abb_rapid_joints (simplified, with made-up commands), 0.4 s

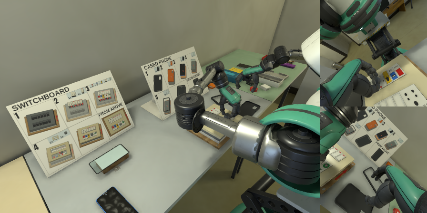R joints 124 86 -109 134 72 -61 39, 455 -242 139, -1 1 -100, 97 26 -1, 56, tips 15 12 124, 24 82 125, 6 82 126, -10 40 66, -22 39 60. L joints 93 13 -84 81 118 -99 -99, 404 -43 90, 0 -2 -100, 99 17 0, 19, tips 15 -28 124, 24 -61 125, 6 -62 125, -10 -42 56, -22 -42 51. Torso joints 180. Camera 17 612 633, 67 -47 -58, -59 -81 -2
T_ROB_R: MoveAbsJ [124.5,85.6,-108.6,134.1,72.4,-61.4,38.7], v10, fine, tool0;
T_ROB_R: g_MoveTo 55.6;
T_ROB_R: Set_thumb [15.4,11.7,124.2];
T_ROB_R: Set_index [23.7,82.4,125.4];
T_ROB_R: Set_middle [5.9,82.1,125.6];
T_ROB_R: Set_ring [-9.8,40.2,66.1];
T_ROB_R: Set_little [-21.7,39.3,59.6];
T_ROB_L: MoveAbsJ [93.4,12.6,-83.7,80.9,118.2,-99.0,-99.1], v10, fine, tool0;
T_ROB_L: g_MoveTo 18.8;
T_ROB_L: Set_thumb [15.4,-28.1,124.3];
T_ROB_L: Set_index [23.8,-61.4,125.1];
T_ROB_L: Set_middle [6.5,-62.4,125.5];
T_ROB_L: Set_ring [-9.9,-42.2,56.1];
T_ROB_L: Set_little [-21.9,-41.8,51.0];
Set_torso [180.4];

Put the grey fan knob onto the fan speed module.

T_ROB_R: g_MoveTo 56.1;
T_ROB_R: Set_thumb [15.3,11.6,124.1];
T_ROB_R: Set_index [23.7,81.9,125.6];
T_ROB_R: Set_middle [5.9,82.0,125.6];
T_ROB_R: Set_ring [-9.8,40.2,66.0];
T_ROB_R: Set_little [-21.5,39.4,59.6];
T_ROB_L: MoveAbsJ [92.8,12.5,-84.0,80.7,117.5,-98.6,-99.5], v20, fine, tool0;
T_ROB_L: g_MoveTo 3.9;
T_ROB_L: Set_thumb [16.4,-40.1,121.3];
T_ROB_L: Set_index [22.7,-55.8,123.5];
T_ROB_L: Set_middle [5.8,-55.6,122.8];
T_ROB_L: Set_ring [-10.0,-42.3,55.8];
T_ROB_L: Set_little [-21.4,-41.4,51.0];
